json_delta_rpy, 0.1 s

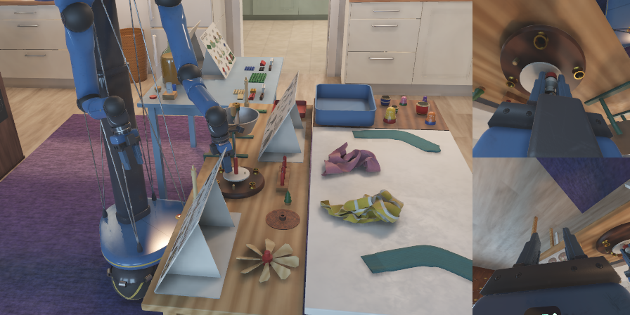R 386 -269 138, 30 0 -95, 0 100 0, 46. L 593 11 75, 6 13 -99, -90 43 0, 25. Base. Camera 1773 -1136 999, -62 63 -47, 73 69 -4

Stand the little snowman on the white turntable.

{"left": {"position": {"x": 0.2, "y": -0.2, "z": -2.2}, "grip": 0.17}}
